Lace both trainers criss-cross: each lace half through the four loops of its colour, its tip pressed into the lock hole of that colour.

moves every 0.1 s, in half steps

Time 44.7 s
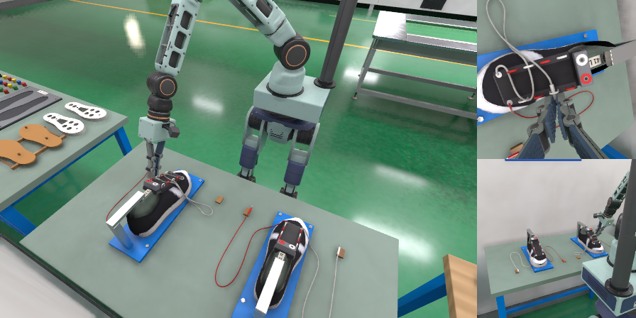C545 R431644374480590460460455420005e483517448

hold
R497498502
R486498507
R475494517500502500500
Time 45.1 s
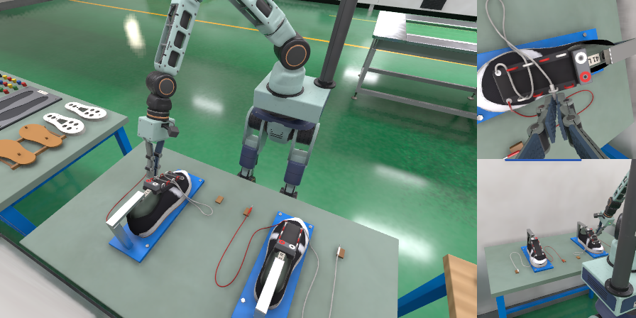C545 R430644375480590460460455420004e482517449

R476486532501514494500
R483474546503528491500
R490460563505544487500
R496452576506558481500
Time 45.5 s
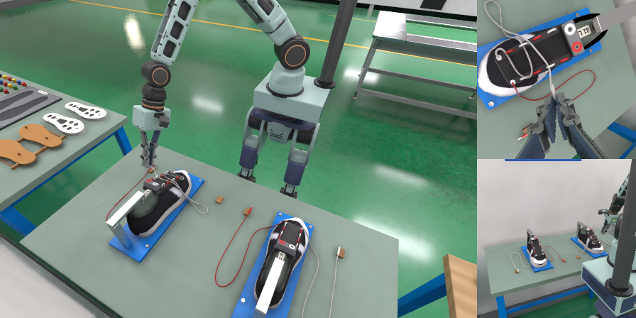C545 R426638385478592466442460429004e486513451

R497448580508564480500
R497448583508564480500
R497448583508562480500
R495448581507562478500
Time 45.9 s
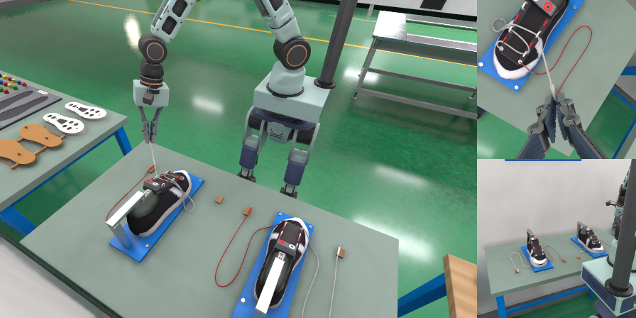C545 R425627403479596481410474464004e498504450

R497448583508564477500
R497450580508564477500
R497452573505564479500
R497458563505564479500
